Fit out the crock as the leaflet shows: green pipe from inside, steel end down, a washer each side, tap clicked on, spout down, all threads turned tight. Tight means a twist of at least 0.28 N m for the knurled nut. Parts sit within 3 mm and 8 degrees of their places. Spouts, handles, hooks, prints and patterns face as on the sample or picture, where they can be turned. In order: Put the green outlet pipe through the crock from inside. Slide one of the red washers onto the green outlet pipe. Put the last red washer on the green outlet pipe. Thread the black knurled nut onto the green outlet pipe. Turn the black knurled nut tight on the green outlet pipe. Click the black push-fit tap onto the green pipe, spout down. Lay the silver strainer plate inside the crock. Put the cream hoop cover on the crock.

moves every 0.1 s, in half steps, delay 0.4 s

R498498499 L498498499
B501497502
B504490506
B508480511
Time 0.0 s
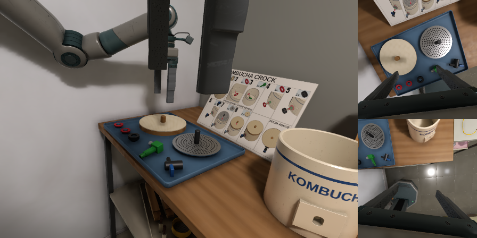C519 R503510302500600500540500408128e513455218 L491549431500600500540500408128e411512429

B512469517
B516460522
B519452526
B522446530
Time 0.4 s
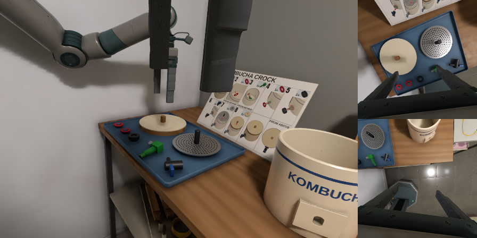C519 R504510302500600500541500409128e515455218 L491549431500600500541500409128e412512428

B524441533
B526438535
B527436536
B527436536
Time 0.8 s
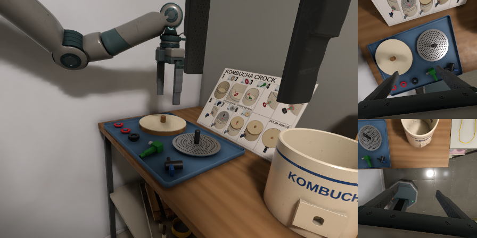C519 R521510296500600500548500412128e538455214 L497549423500600500548500412128e418512414

B526438535
B524442533
B522447530
B519453526
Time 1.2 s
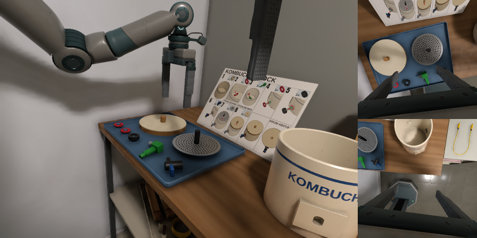C519 R542510292500600500557500418128e568455213 L505549416500600500557500418128e427512399

B515461522
B512470517
L494498502 B508480512
B504490506
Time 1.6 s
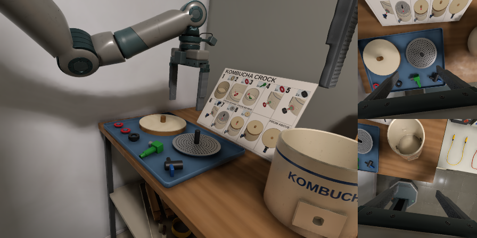C519 R560510290500600500564500423128e593455213 L513549411500600500564500423128e436512387

hold
hold
hold
hold
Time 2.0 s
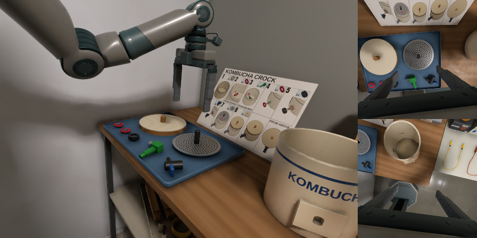C519 R568510290500600500567500426128e603455215 L515549409500600500567500426128e440512382

hold
R498512517499492498500 L483508492498498499500e477500506
R490524540499482496460 L459518486497498497460e446500514
R483540575498470494460 L428530478495496495460e401498524
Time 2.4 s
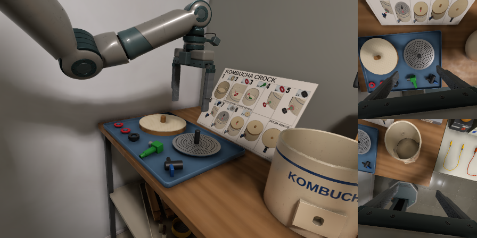C519 R567510291500600500567500426128e603455215 L514549409500600500567500426128e440512382

R478550603498462494460 L405540469492496494460e368488533
R479554623498456494460 L390546459492494494460e348474536
R480554636498452494460 L383550450493492496460e343464533
R485550640499452496463 L386558443496490499478e357474515
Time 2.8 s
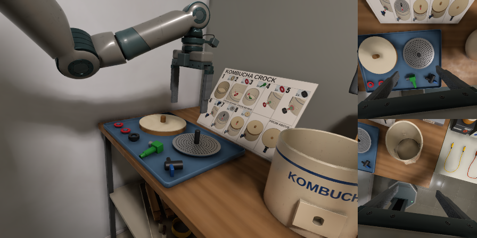C519 R567512293501600500570499429113e603456217 L512551408501600499567499426110e437512383

R486550642499452498500 L395566441500490500500
R489552639502452499500 L419574445503492503500
R492558634502454501500 L443574455505494505500
R498564618503456503500 L467566469506494507500
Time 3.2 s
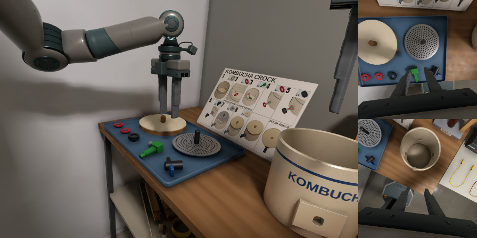C519 R564521312503600498585496447036e600461235 L496558402504600497570495428034e415509387

R501566599503460505500 L484552479
R504560571503468505500 L494534487
R504550547503476505500
R502532524 L497504495502500501500
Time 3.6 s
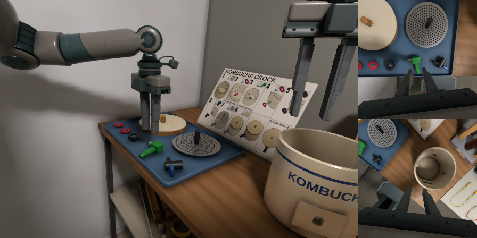C519 R562531336503600498596497473036e592465258 L483571394502600499573498432034e398510385

hold
R501504504
L499498498
hold
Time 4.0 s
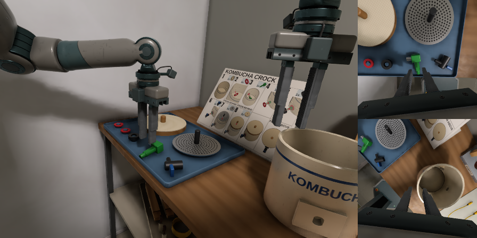C519 R562539346500600499599500488036e588468265 L483575393500600500574500433034e398512383

hold
hold
R499498496
hold
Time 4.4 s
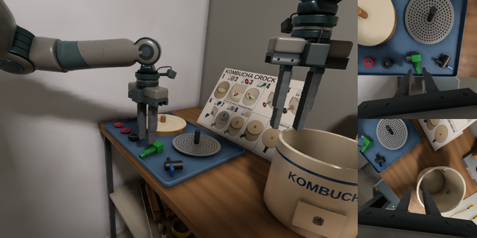C519 R562540347500600500599500489036e588469265 L482575393500600500574500433034e398512383

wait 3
R498496494 L499496496
hold
hold
L499496496
hold
hold
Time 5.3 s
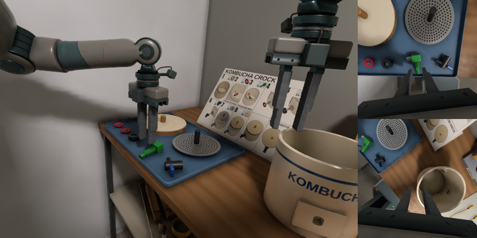C519 R562540347500600500599500489036e588469265 L482575393500600500574500433034e398512383

R501518498 L499514496
R501538498 L499532496
R501560496 L501552496
R503570495 L501558498
R503564495 L501554498500500500500
R503554495 L501544496
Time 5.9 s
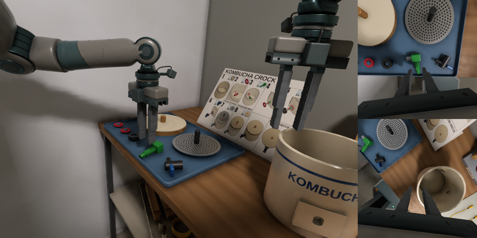C519 R562541347500600500599500488036e587470265 L482576392500600500574500433034e398512383

R501536496 L499530498
R499522498 L499518498
L499508498
hold
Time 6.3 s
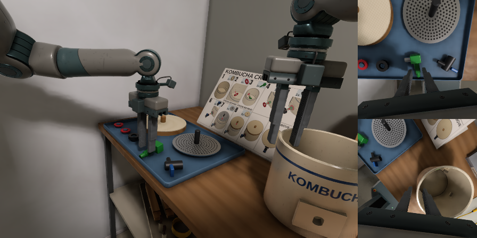C519 R563550346500600500599500488036e586474265 L482584392500600500574500433034e398515381

hold
R499498496500500500464 L499498498500500500466
hold
hold
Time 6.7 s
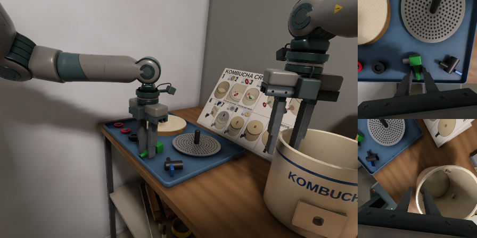C519 R563555346500600500599500488036e585476265 L482588392500600500574500433034e398516379

hold
R499498498500498500500
hold
hold
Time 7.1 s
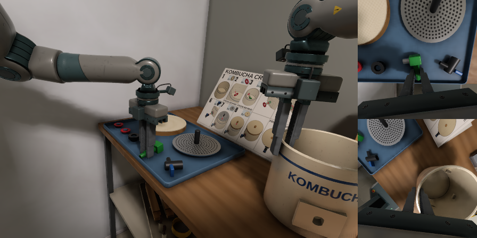C519 R563555346500600500599500488008e585476265 L482588392500600500574500433018e398516379

hold
R493498504500506500500
R485498512500514500500
R474498519500524500500
R467498525500530500500
R462498527500532500500
R462496529500534500500
R460496529500534500500
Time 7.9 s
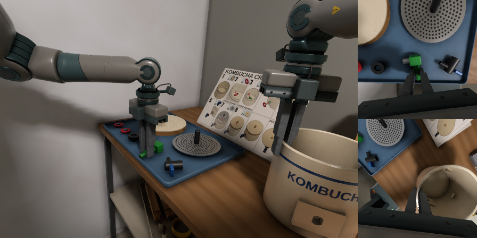C519 R562555347500600500599500484008e584477266 L482588392500600500574500433018e398516379

R462496529500534500500
R462496529500534500500
R462496529500534500500
R462496529500534500500
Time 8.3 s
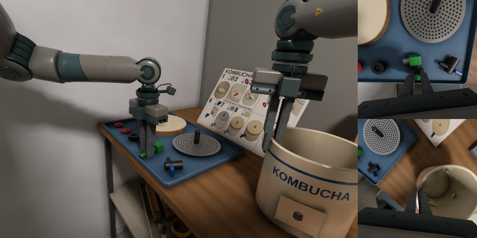C519 R557555352500600500594500467008e581478271 L483588392500600500574500433018e398516379

R462496529500534500500
R464496528498534501500
R464496528498534501500
R463496526500534500500e464512536
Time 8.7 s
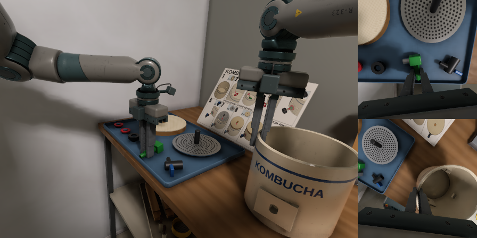C519 R552555357500600500587500450008e577479276 L482588392500600500574500433018e398516379

R462496527498534501500e462512535
R463496526500534500500
R463496526500534500500
R469494523500528500500
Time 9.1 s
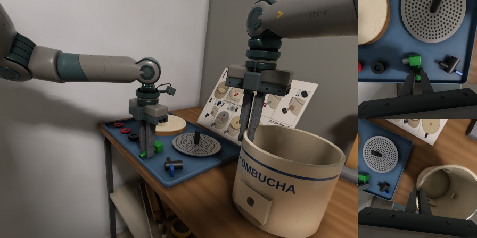C519 R546555361500600500577500436008e572480281 L482588392500600500574500433018e398516379

R474494517500524500500
R482494511
R491494504500508500532
hold
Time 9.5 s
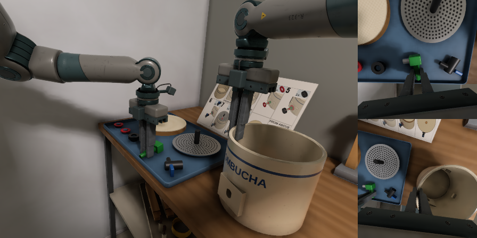C519 R541555366500600500564500423008e567482285 L482588392500600500574500433018e398516379

hold
hold
hold
hold
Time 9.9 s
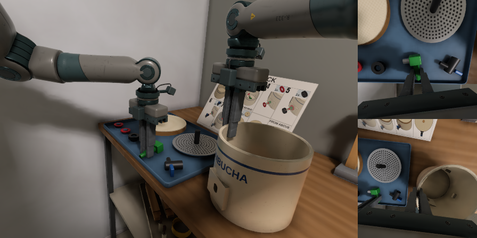C519 R538555368500600500558500418017e566482287 L482588392500600500574500433018e398516379

hold
R501478498 L501476496
R501452496 L501450496
R501418496503500503500 L504416493496500499500
R501396489506498507511 L510392485491500496500
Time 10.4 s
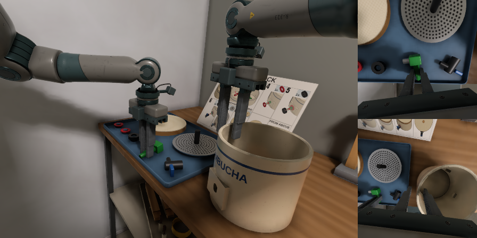C519 R538555368500600500557500418040e566482287 L482588392500600500574500433018e398516379

R504400482514494515500 L524386467478502493500
R504414474524492521500 L539390451466504490500
R506434469530490527500e563518411 L553402434458504488500
R506446467533488533500 L564412429455504485500e546488519
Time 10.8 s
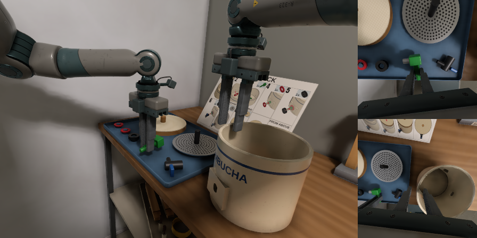C519 R539548368500600501557501418040e567480287 L483581392500600499574499433018e398514381

R504454470534488534500 L571422425452504484500e547484521
R502460475532490537500 L576428428454502481500e550490516
R499466480532490537500 L580434427453502479500
R498472486531492537500 L583440429455500477500
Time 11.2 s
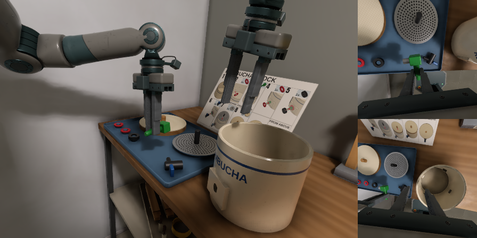C519 R539535365489599513560517422051e576476279 L489564385505598482573484433018e401511384

R498478492529492538500 L586442434456498474500
R497484497527494538500 L584442441460498473500
R495490503522496538500 L574446452464496474500
R492492508519496534500 L564448460469496477500
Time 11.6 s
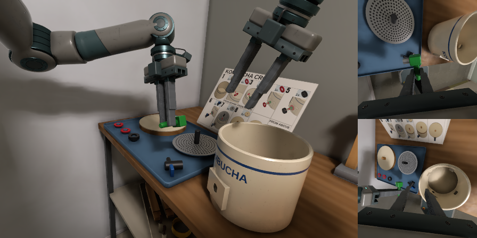C519 R540529361469591528558541430051e583483263 L501554374514590458569461439018e408510387

R492494510515498527500 L547458473476496481500
R494496508511498520500 L535466483484496486500
R495498505507500513500 L520478489489496490500
hold
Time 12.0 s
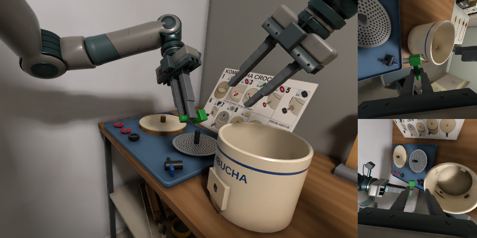C519 R539527361451578538550561439051e584490253 L513545366526576441563440450018e415514384

hold
hold
hold
hold
